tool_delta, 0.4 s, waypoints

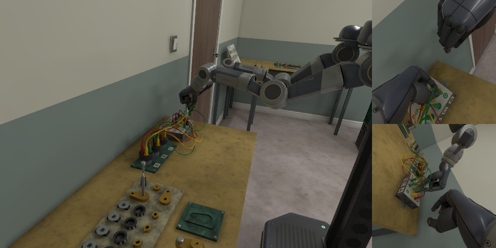R 82 375 1257, -60 80 1, -44 -32 -84, 7, tips 15 31 125, 15 63 125, 7 43 74, -10 41 66, -21 39 60. L 46 414 1138, 5 100 5, 69 0 -73, 0, tips 14 -40 125, 16 -57 126, 7 -44 65, -10 -42 58, -22 -41 53. Base. Camera 1333, 2 40 91, 100 -6 0

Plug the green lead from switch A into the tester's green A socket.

R500500500500500500499t500500500i500499500m500500500r500500500l500500500 L499502508501502500500t501490497i501510497m500500500r500500500l501501501 B500500500
